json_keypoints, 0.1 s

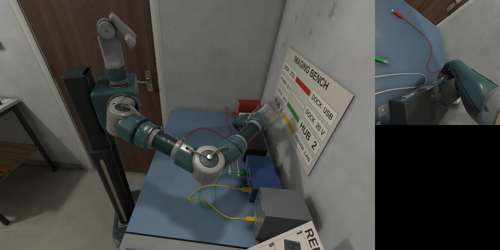R 592 -91 932, 26 19 -95, -44 90 6, 10, tips 18 29 106, 18 65 108, 7 43 74, -10 40 66, -21 39 59. Base. Camera 198 -751 1509, 14 80 -59, 98 -19 -1
{"arm": {"points": [561.1, -113.8, 1045.8, 598.3, -104.1, 931.1, 585.2, -77.4, 933.0], "thumb": [17.9, 29.3, 106.3], "index": [17.9, 64.9, 107.9], "middle": [6.5, 43.2, 74.4], "ring": [-9.7, 39.9, 65.8], "little": [-21.4, 38.8, 59.3]}, "base": [0.0, 0.0, 0.000]}

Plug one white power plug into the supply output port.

{"arm": {"points": [557.1, -131.3, 1044.3, 577.4, -128.2, 925.1, 559.4, -104.3, 926.4], "thumb": [18.2, 29.1, 106.4], "index": [17.9, 65.7, 107.9], "middle": [6.5, 43.2, 74.5], "ring": [-9.8, 39.8, 65.7], "little": [-21.2, 38.8, 59.4]}}
